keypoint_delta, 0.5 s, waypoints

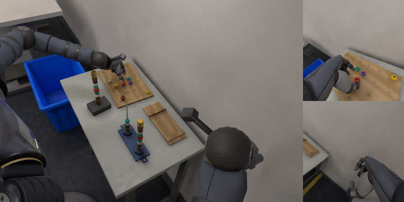R 215 509 267, 0 100 0, 78 0 62, 21, tips 16 22 106, 17 73 107, 6 44 74, -10 40 66, -22 39 59. L -100 810 913, 37 93 -3, -8 0 -100, 21, tips 15 -22 124, 15 -73 125, 6 -43 74, -10 -40 66, -21 -39 59. Base. Camera 895, 5 74 67, 100 -6 0

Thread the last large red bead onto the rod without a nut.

R501501500503499502495499497t500501500i501500500m500500499r500500499l501499500 L498555503499500498499500507t500500500i500500500m500500500r500500500l500500500
